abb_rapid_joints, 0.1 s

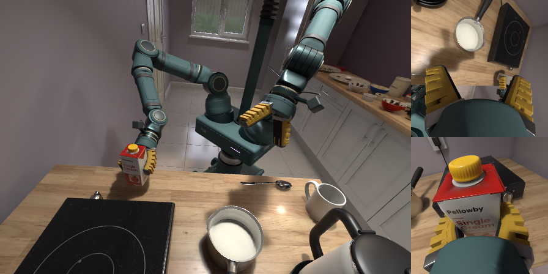R joints 27 57 47 115 0 -34 117, 637 21 91, 77 56 -31, 59 -81 0, 52. L joints 51 -22 37 130 5 28 -145, 427 284 267, 58 3 -82, 68 -56 47, 85. Torso joints 101. Camera 807 422 511, -63 -52 -58, -69 72 10
T_ROB_R: MoveAbsJ [27.1,56.6,46.8,115.4,0.2,-33.7,117.2], vmax, fine, tool0;
T_ROB_R: g_MoveTo 52.4;
T_ROB_L: MoveAbsJ [50.6,-22.2,36.6,130.3,5.1,28.1,-145.1], vmax, fine, tool0;
T_ROB_L: g_MoveTo 84.8;
Set_torso [101.3];

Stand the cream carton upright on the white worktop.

T_ROB_R: MoveAbsJ [30.9,57.3,47.6,109.3,-2.6,-27.1,117.8], vmax, fine, tool0;
T_ROB_R: g_MoveTo 43.1;
T_ROB_L: MoveAbsJ [50.8,-22.2,36.8,130.4,5.0,28.2,-144.9], vmax, fine, tool0;
T_ROB_L: g_MoveTo 84.6;
